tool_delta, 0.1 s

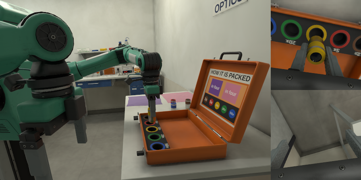R -143 175 248, 0 100 0, 12 0 99, 110. L 53 238 589, 0 100 0, -7 0 100, 31. Base. Camera 360, -2 23 97, 100 7 0

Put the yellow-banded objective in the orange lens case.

R500500500500500500500 L502500524500500500491
